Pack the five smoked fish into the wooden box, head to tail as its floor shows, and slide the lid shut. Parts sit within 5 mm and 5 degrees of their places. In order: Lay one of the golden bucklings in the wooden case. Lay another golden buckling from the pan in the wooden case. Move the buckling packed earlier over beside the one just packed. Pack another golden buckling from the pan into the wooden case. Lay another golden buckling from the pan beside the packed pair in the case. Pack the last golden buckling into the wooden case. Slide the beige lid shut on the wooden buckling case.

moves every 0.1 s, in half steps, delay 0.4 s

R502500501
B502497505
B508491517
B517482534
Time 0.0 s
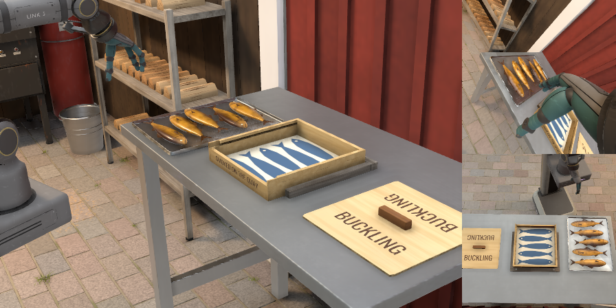C524 R429603614500600500564500577081t513490603i518589604m503590605e352565546

B526474549
B532467562
B536464570
B538462573
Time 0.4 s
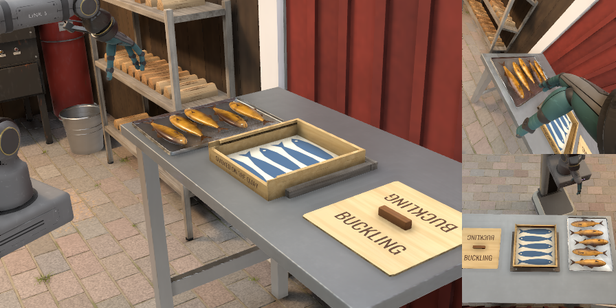C524 R430603616500600500562500579081t513490603i518589604m503590605e354565546

B537464570
B533467564
B526473553
B519480538
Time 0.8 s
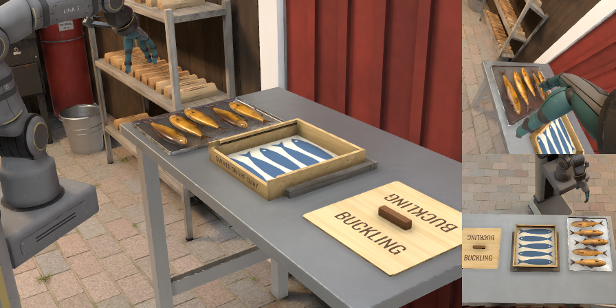C524 R438603632500600500547500588081t513490603i518589604m503590605e373565550

B510489521
hold
hold
hold
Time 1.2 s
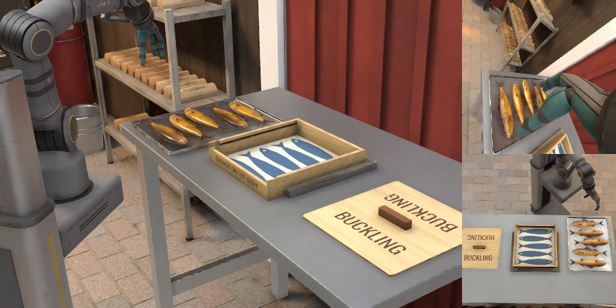C524 R442604649500600500531500595081t513490603i518589604m503590605e393565557

hold
R503502502
R507514508500506500500t500506501i500494501m500494500
R513532515500516500500t500511501i500489501m500488500
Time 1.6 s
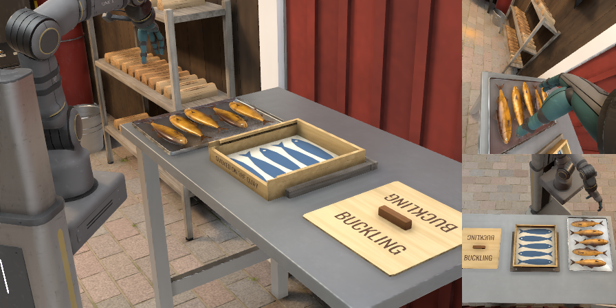C524 R441603651500600500529500596081t513490603i518589604m503590605e397565559

R526558525500528500500t500511501i500488501m500488500
R534578534500538500500t500505500i500497500m500501500
R541592539500544500500t500511501i500494501m500498500
R541598542500546500500t500501500i500499500m500497500
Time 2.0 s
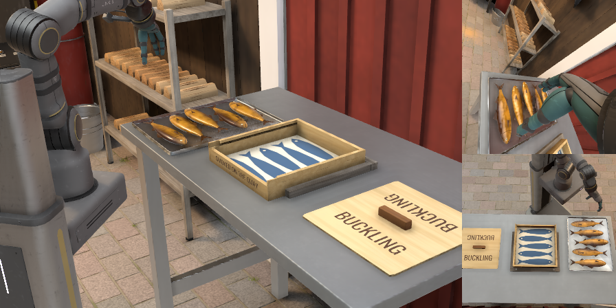C524 R442604651500600500530500595080t513493604i518585605m503586605e397565559

R543600543500548500500t500503500i500497500
R543602543500548500500i500499499m500495500
R544602544501548498500t500509500i500496500
R543604543501548498500t501524497i500486499m500492499
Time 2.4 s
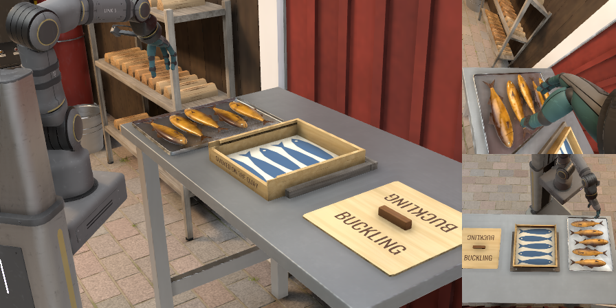C524 R448617657500600500550500587061t513504605i518576606m503580605e395563566

R541606542501544498500t500502500i500498500m500498500
R535604537501540498500t500491500i500504500m500501500
R526590528501528498500i500508500
R517572518501518498500
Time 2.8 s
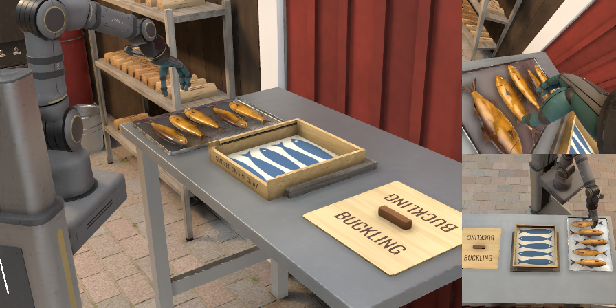C524 R455634664500600500572500570052t513509605i518572606m503574605e395561581

R510548507
R505528504500504500500
hold
R502504501
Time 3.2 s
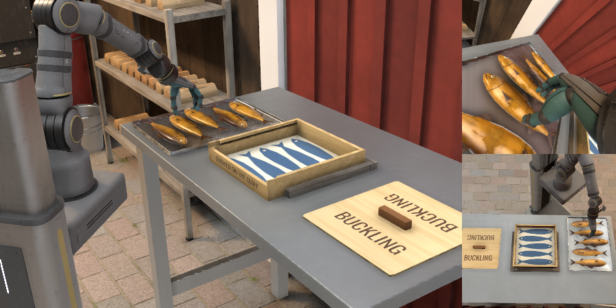C524 R460651669500600500585500553054t513506605i518573606m503573605e399563598

hold
hold
R498512496
R495524494502498501500
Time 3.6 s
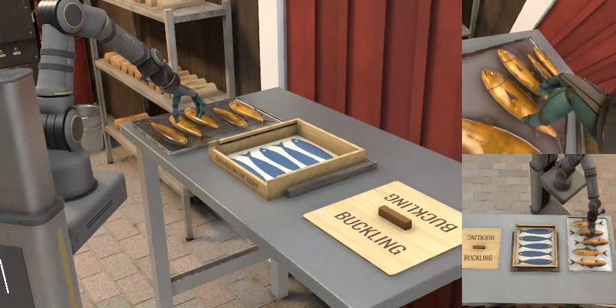C524 R461656670500600500586500551057t513505605i518574605m503574605e399565603

R493534492
R496532495
R498522499
hold
hold
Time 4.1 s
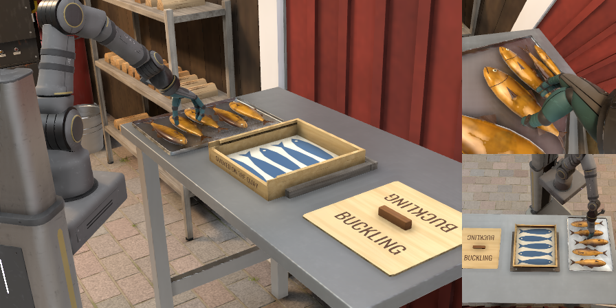C524 R460658669500600500586500551057t513505605i518574605m503574605e399565604

Rt500502500i500498500m500497500
Rt500504500i500495500m500495500
Rm500495500
Rt500503500i500495500m500495500
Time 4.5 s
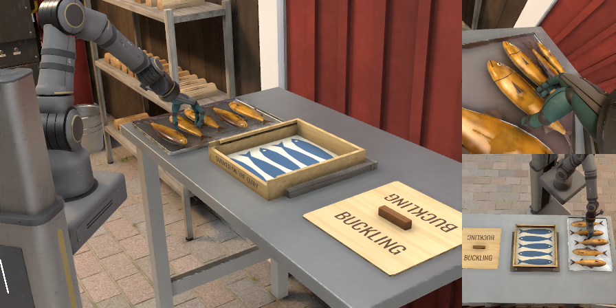C524 R460661669500600501586500551057t513505605i518574605m503573605e399566606

Rt500503500i500495500m500495500
Rt500499500i500495500m500501500
Rt500501500i500499500m500499500
Rt500506500i500498500
Rt500511499i500496499m500496499
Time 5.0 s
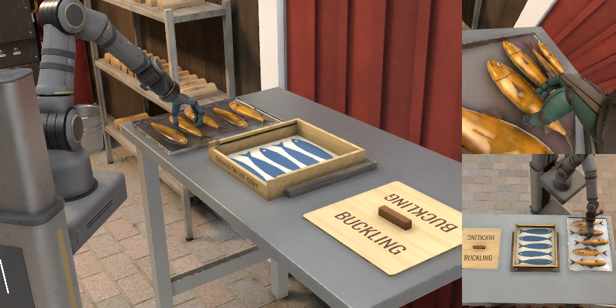C524 R460662669500600501586500551048t513508605i518569605m503568605e399566606

Rm500497499
R500498500t500510499i500494499m500495499
R500482500i500493499
R500464500
R502454501
R503454500
R502470501
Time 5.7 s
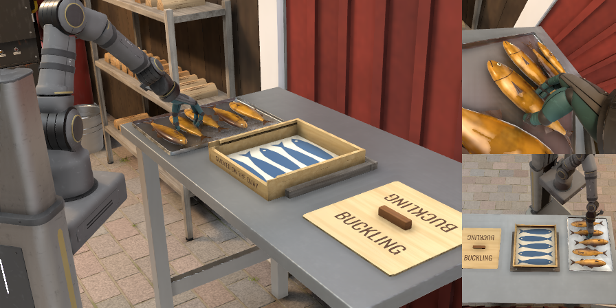C524 R460662669500600501586500551044t513510605i518567605m503567605e399566606

hold
R500494500
hold
hold
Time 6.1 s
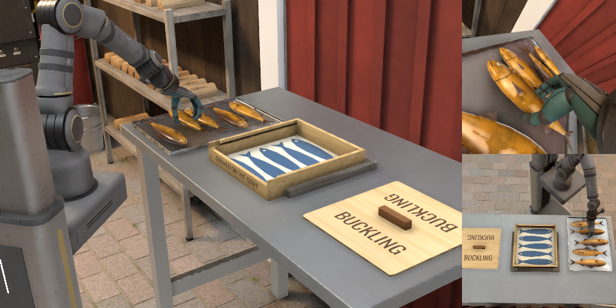C524 R460656669500600501586500551043t513510605i518566605m503566605e399564602

hold
R503480500
R506460492
R520440470499500502500
R534438446
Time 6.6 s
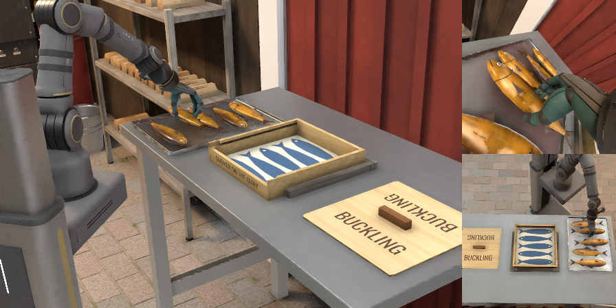C524 R460654669500600501586500551043t513510605i518566605m503566605e399564601

R555454419496500505500
R566474402496500505500
R573490389495500506500
R575498386496500505500t501509499
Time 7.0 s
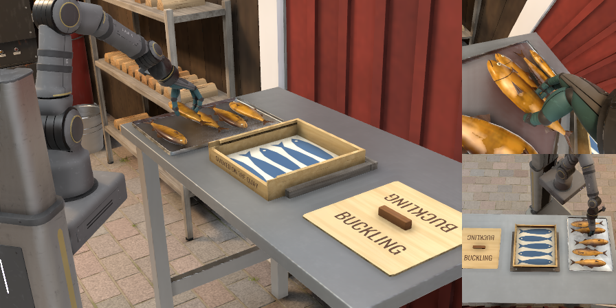C524 R461649668500600501586500551043t513510605i518566605m503566605e399563597

R576500384496500505500
R576500384495500504500
R576500385494500505500
R576498385494500505500
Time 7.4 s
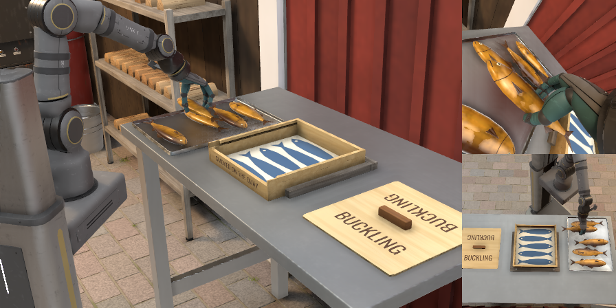C524 R470643653497600499586503551043t513510605i518566605m503566605e399562589

R576498385496500505500
R576498385496500505500
R576500384496500505500
R575500386495500506500
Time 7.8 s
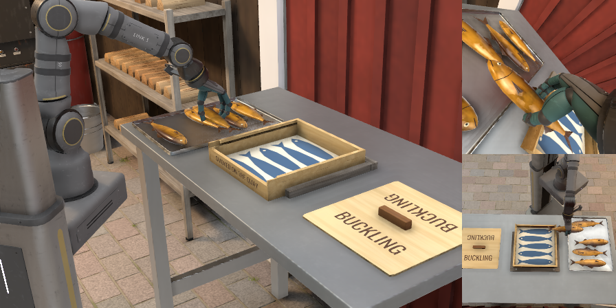C524 R483643633494600497586507551043t513510604i518566605m503566605e400562588

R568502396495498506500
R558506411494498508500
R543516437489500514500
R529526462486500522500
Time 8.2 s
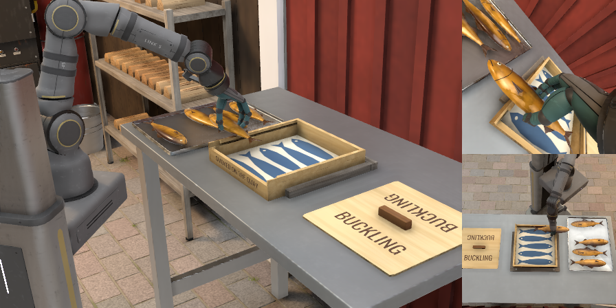C524 R495643614491599495586511550043t513510604i518566605m503566605e407563591

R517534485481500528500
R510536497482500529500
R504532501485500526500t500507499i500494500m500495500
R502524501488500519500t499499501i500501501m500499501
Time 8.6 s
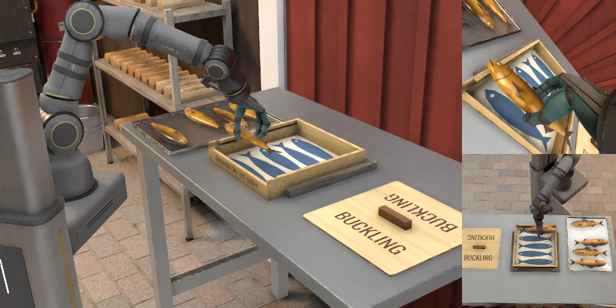C524 R505644597486599491585517551043t513510604i518566605m503566605e418567594

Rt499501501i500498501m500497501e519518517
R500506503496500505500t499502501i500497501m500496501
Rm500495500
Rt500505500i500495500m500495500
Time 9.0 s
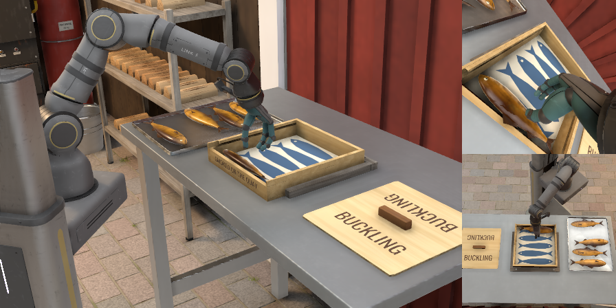C524 R507649595470594482580535548029t514519604i518559604m504562604e427574598

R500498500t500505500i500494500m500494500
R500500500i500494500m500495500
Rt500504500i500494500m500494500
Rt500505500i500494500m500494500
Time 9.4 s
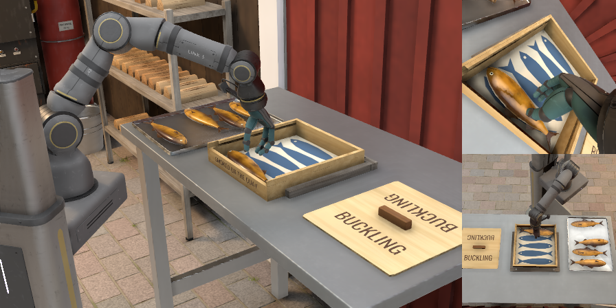C524 R507651595465591479578541547023t513521605i518556606m504557606e430576600

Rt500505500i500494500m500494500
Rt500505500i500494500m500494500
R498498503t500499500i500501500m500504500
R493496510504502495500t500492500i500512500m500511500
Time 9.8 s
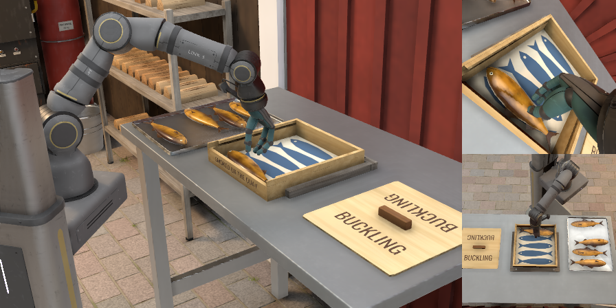C524 R507651595465591479578541547012t513526605i518550606m504551606e430576600

R487492517506504489500t500486500i500517500m500517500
R475490529510508480500t500482500i500518500m500518500
R465486539514510475500t500482500i500519500m500517500
R460488542515510474500i500513499
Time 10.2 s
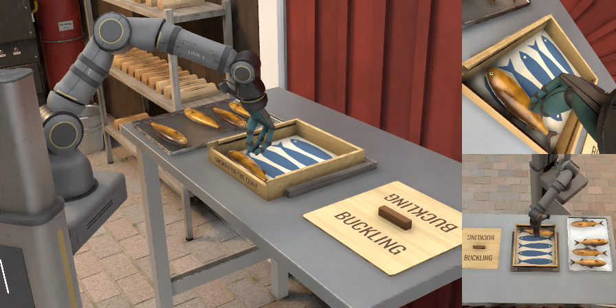C524 R507651595465591479578541547002t513531605i518544606m504546606e430576600

R461490538514510475500
R470496530510508480500
R480500520508506486500
R490504513
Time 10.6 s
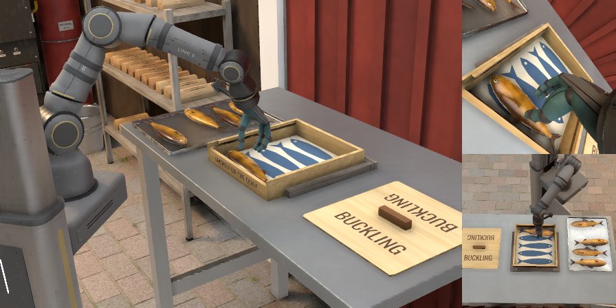C524 R504650599473595485583531546040t513513605i518565606m503566606e423571599

R497508508
hold
hold
hold
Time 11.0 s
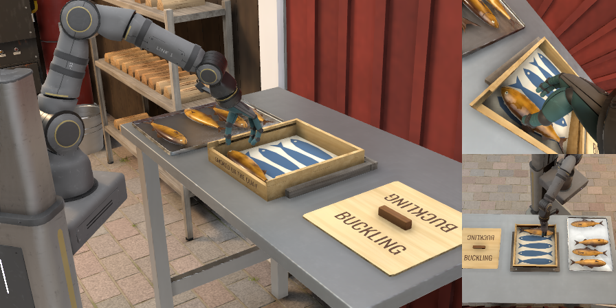C524 R499649605485599492589517543053t513506605i518572605m503572606e413566595

hold
R502514501
R503530500
R503546500
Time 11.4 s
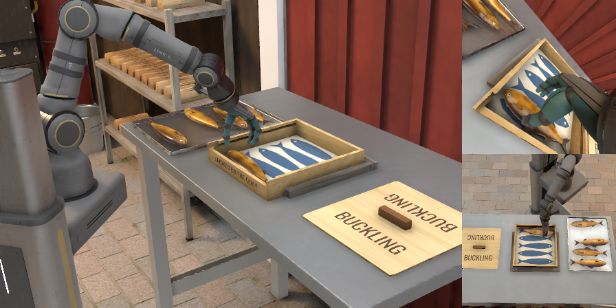C524 R499650606486599494589515543054t513506605i518572605m503572606e413566595

R502548501498498499500
R500546500
R497536500
R498524499
hold
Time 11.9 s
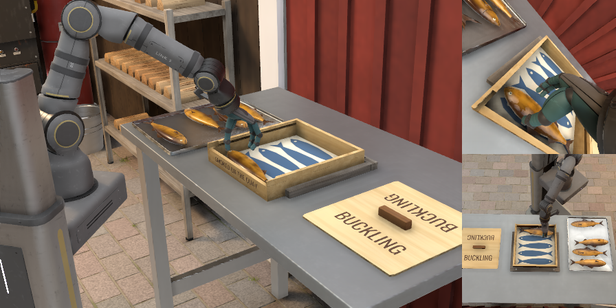C524 R499654606486599494589516543054t513506605i518572605m503572606e414566596

hold
Rt500502500i500497501m500497500
Rt500505500i500494501m500495500
Ri500495500m500495500
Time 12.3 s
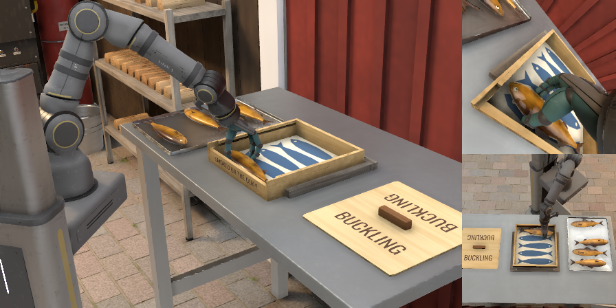C524 R499661605486599493589515543054t513506605i518572605m503572606e417568596

Ri500496500m500494500
Rt500502500i500500499m500499500
Rt500507499i500497499m500498499
Rt500513499i500494499m500497499
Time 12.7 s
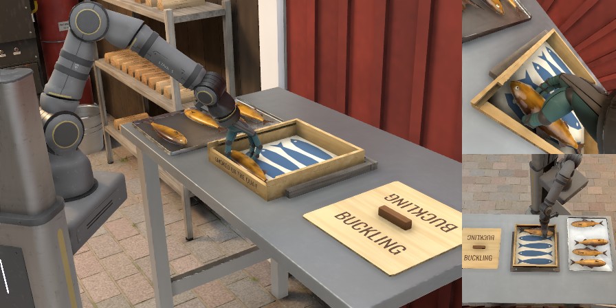C524 R499661605487599493589515543050t513507605i518570606m503570606e418568597

Rt500514499i499492500m500496499
R502496501t500515498i499490499m500493498
R509482505502498497500
R518466509504496495500i500490499m500493499
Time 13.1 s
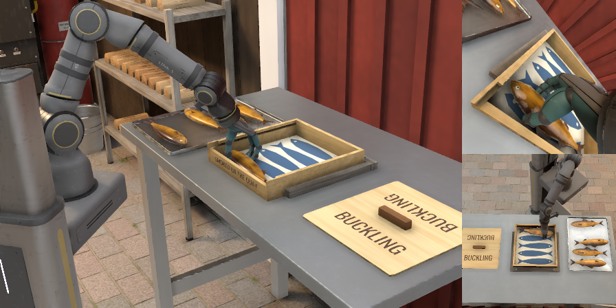C524 R499661605487599493589515543047t513509605i518568605m503568606e418568597

R533452516502494491500
R549448522500492487500
R559452528498492483500
R567456531496490482500
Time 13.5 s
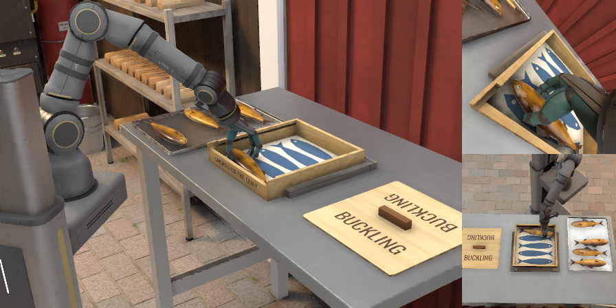C524 R499660606487599493589514544043t513511604i517567605m503567605e417568596

R568458532495492481500
R564458529491492478500
R548456519486494479500
R531456509480496480500
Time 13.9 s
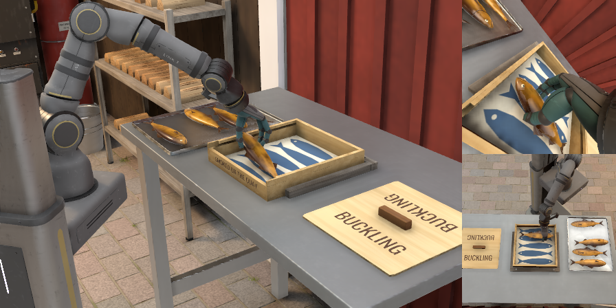C524 R507652609495600493588508548042t513511604i518566605m503566605e418568597

R518458499476498482500
R512458494473500482500
R507460490473500482500
R505460491472500484500
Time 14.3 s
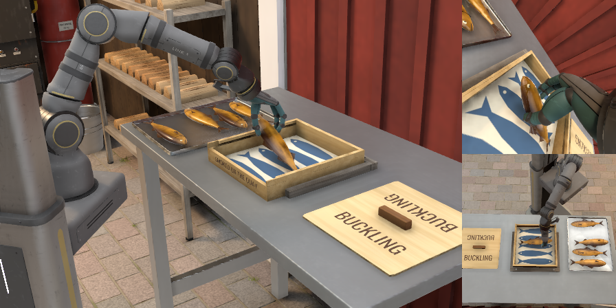C524 R518645613506599487586501551042t513511604i518566605m503566605e421570599

R505462491472500484500
R507462490472500484500
R507462490474500485500
R507462490475500486500i499490499m501500500
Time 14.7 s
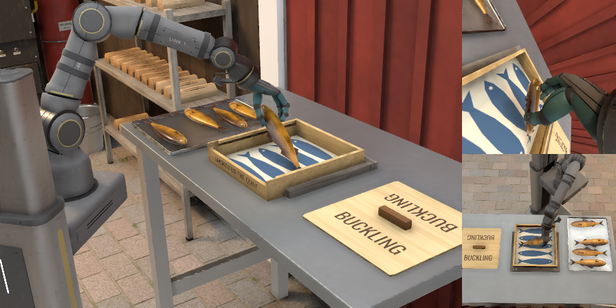C524 R520638611516595473586500552041t513512604i518567605m503564605e417570602

R505460494481500488500m500499500
R504458495
R502456497502500501500
R502456497513500510500
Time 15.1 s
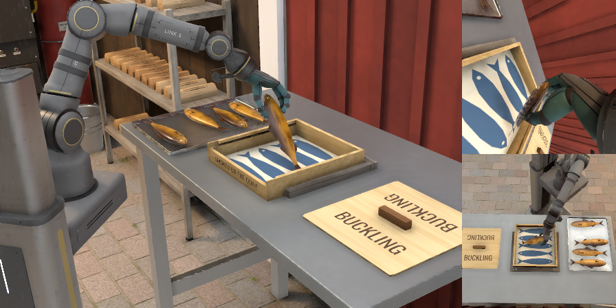C524 R522631609525588459586500552039t512512604i518567606m503561605e414569606

R501454498520500513500
R500452500525500514500
R499450502526500515500
R499450502526500515500
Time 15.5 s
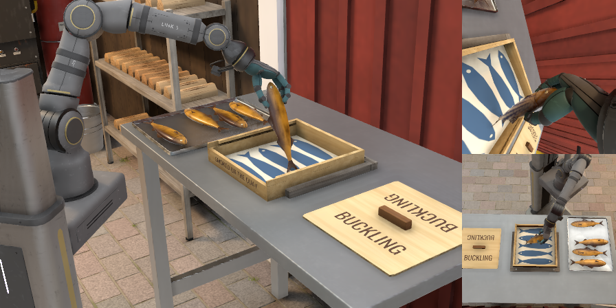C524 R522625608527585455586500552039t512513604i518567606m503561605e411569607

R500456503526500515500
R500464500526500515500t502511499
R500476500528500516500
R501486498528500516500
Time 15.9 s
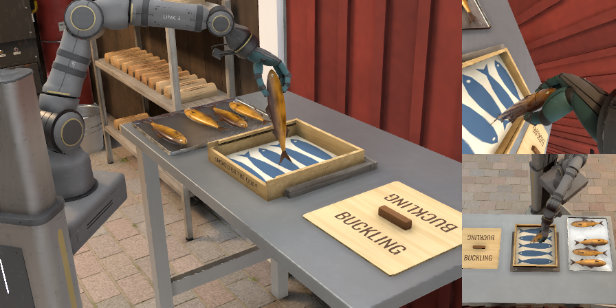C524 R522617608520592467586500552039t512513604i518567606m503561605e413568602

R501494498528500516500t501514498i500487498m500497499
R502498497525500517500
R502500497526500515500
R504500498526500515500
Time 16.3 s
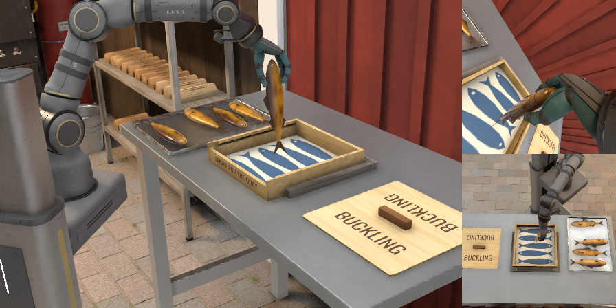C524 R522612609511598482586500552039t513513604i518567606m503561605e417568599

R501502498526500515500
R501502498526500515500
R501502498526500515500
R502502497528500516500
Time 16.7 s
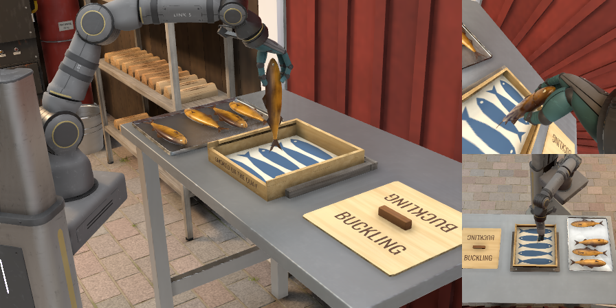C524 R522611609502600497586500551037t512513604i518567606m503559604e421570597

R502502497528500516500
R501502498525500517500
R501502498517500511500t503514498i499487498m500500501
hold
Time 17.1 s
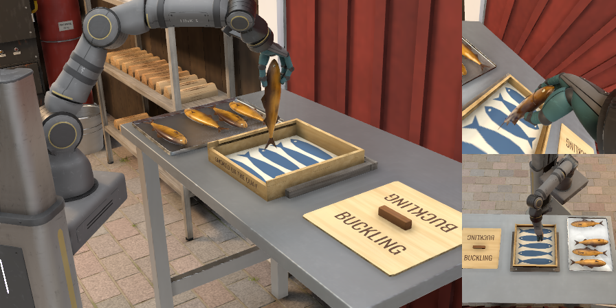C524 R522612609493599512586500551037t512513604i518567606m503558604e426572595

hold
R499498502
hold
hold
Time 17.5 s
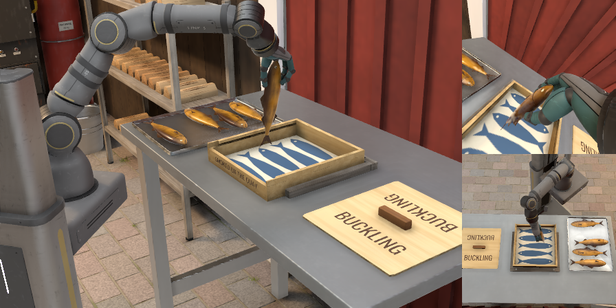C524 R522612609485596525586500551037t512513604i518567606m503559604e430575593

hold
hold
hold
hold
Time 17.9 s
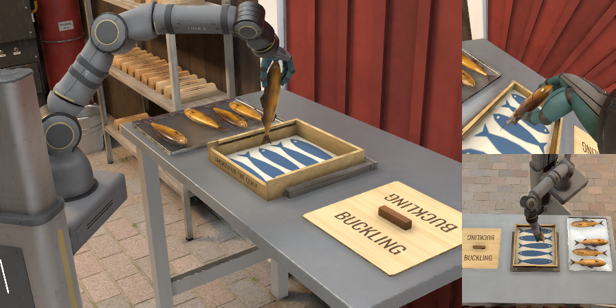C524 R522612609485595526586500551038t513513604i518567606m503559605e431575592

R499500502508500506500
R500502500517500511500
R501508498526500515500
R504512498528500516500
R502520497528500516500
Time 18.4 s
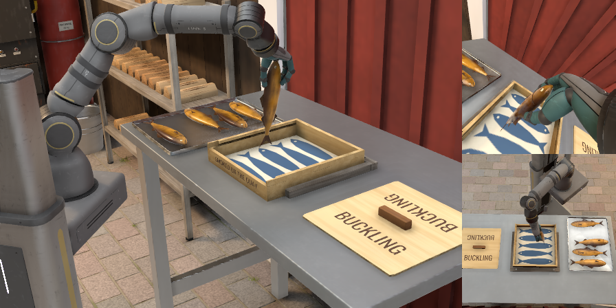C524 R522612609485595526586500551038t513513604i518567606m503559605e431575592

R504526495526500515500
R504530495526500515500m500499499
R505532494526500515500
R507532490522500514500
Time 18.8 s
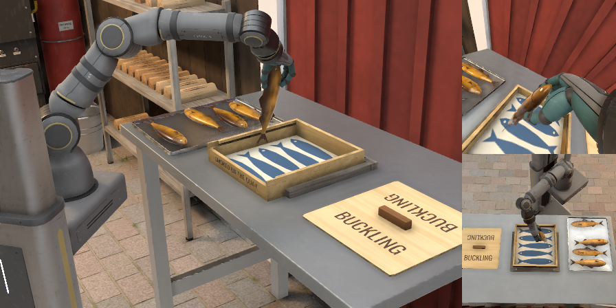C524 R522614609477589538586500551038t513513604i518567606m503559605e434577590

R511532483517500511500
R520534467506500505500
R527538452500500500500
R535540441494500495500
